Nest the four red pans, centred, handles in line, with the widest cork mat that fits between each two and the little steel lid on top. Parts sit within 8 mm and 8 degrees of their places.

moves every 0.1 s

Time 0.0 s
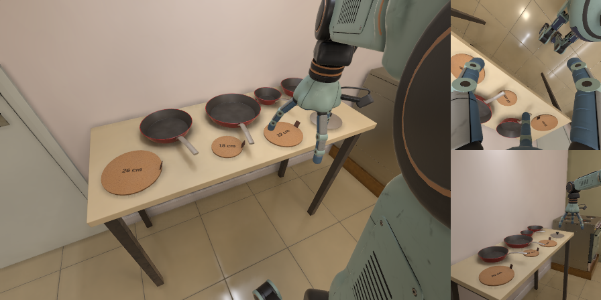C543 R549579355500600499419500442142t500418647i571541647m429541647e534505270

Rt500501500i499500500m501500500
R496502500500502500500t500512500i490494500m510494500
R490506499500506500500
R480511498500511500500t500510499i491495499m509495499
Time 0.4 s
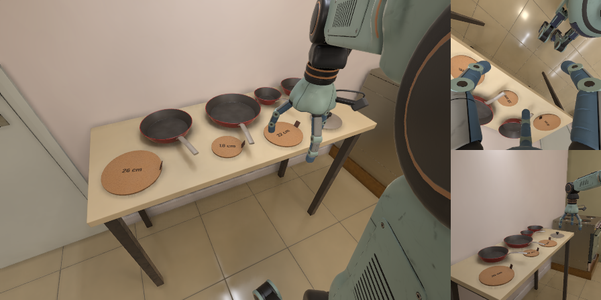C543 R546581354501600499415500447126t500429647i561535647m439535647e534505269

R471515497500517500500t500507499i491495499m509495499
R462520494500522501500t500506500i490495500m510495500
R455523491500526501500t500505500i490494500m510494500
R452523488500528501500t500506500i489494500m511494500
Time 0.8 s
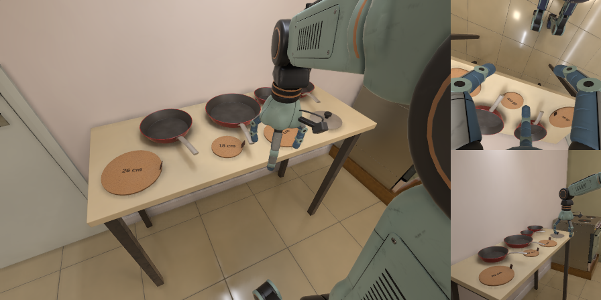C543 R529590351501600499402501478104t500437647i550529647m450529647e536505268

R452523486500529501500t500507500i490494500m510494500
R452523482500529501500t500508500i490494500m510494500
R453522479500529501500t500509500i490494500m510494500
R454521476500529501500t500509500i490494500m510494500
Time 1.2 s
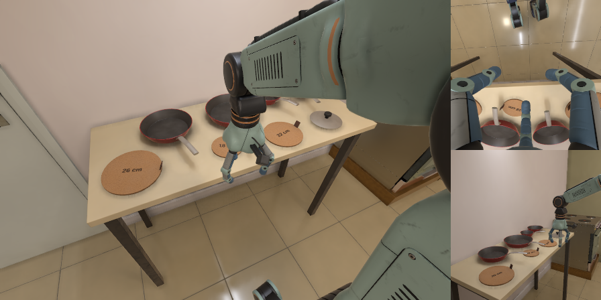C543 R508599343501600500402501522078t500447646i538522647m462522647e538505268

R455521474500529501500t500509500i490494500m510494500
R459518474500526502500t500511500i490494500m510494500
R464515475500523502500t500512500i489494500m511494500
R472511480499518501500t500512500i489494500m511494500
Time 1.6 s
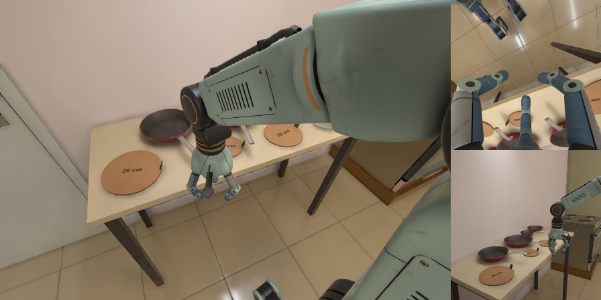C543 R492607332501600501417500555050t500461647i526515647m474515647e539505270

R481508485499513501500t500512500i494496500m506496500
R489505492500507501500t500512500i495497500m505497500
Rt500512500i497498500m503498500
R500500499t500503499i494496498m506496498
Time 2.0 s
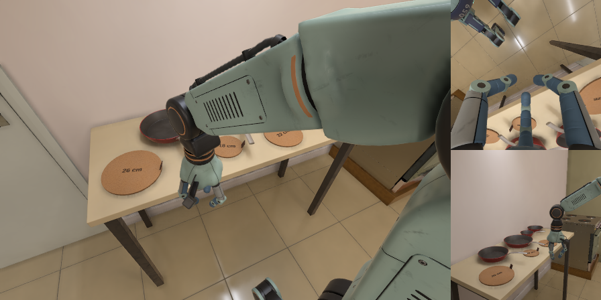C543 R488609329500600500422500563031t500475647i520511647m481511647e539505272

Rt500509496i484491493m516491493
R500500500t500503499i496498498m504498498
Rt500509498i493496497m507496497 B502498499
Rt500497502i506503503m494503503 B508494495
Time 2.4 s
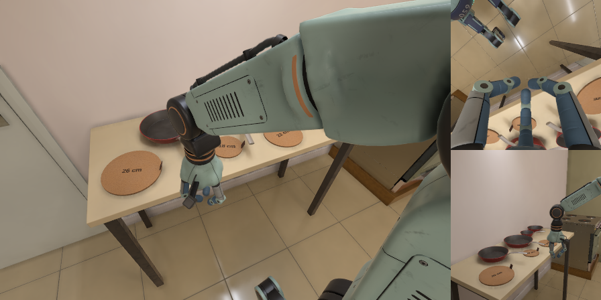C543 R488608329500600500422500563012t500482644i510506643m490506643e539505272

Rt500498502i508504503m492504503 B515487490
B522480486
B529475482
B534471478
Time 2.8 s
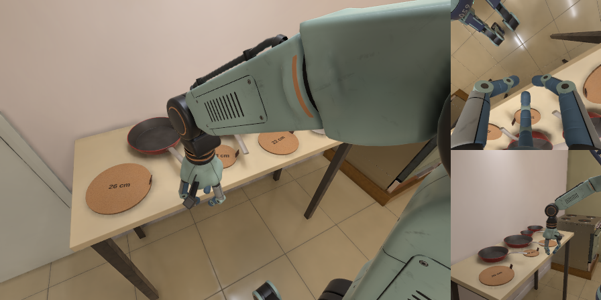C543 R488608329500600500422500563026t500479646i518510646m482510646e539505272

B537467475
B539465474
B540464474
B540464474
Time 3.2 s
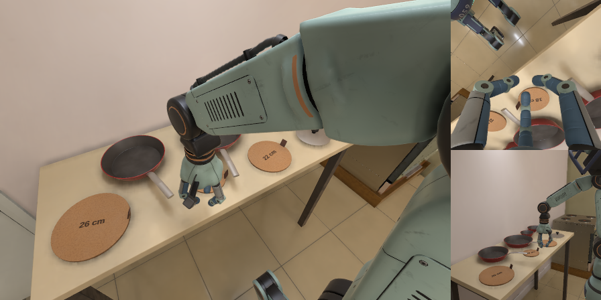C543 R488609329500600500422500563027t500479647i519510646m481510646e539505268

B538466475
B534470478
B530474480
B525479484
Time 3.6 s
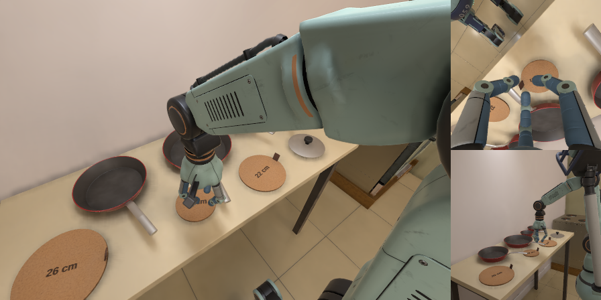C544 R488609329500600500422500563027t500479647i519510646m481510646e539505271

B518484488
B511490493
hold
hold
